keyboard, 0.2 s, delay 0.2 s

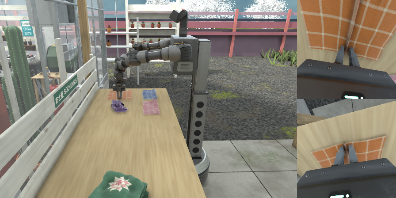R -270 673 2008, 0 100 0, 100 0 5, 15. L -257 673 1785, 0 100 0, 100 0 6, 16. Base. Camera 1486, 0 36 93, 100 0 0

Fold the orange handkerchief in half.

R> x1 L> x11
